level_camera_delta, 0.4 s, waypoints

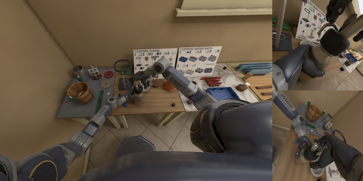R 18 529 386, 1 100 0, -94 1 34, 80, tips 15 -1 124, 21 94 125, 4 94 125, -13 94 122, -28 95 107. L 30 674 385, 94 35 -8, -9 0 -100, 65, tips 15 -6 124, 22 -85 125, 5 -87 125, -12 -90 121, -27 -90 109. Base. Head -13 57. Camera 767, 0 84 55, 100 0 0

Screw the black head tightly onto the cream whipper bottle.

R499500501499402500501t500500500i500501500m500500500r500500500l500500500 L500500500499500500485t502445485i499526497m500515497r501510500l500505501 B500500500 E500499
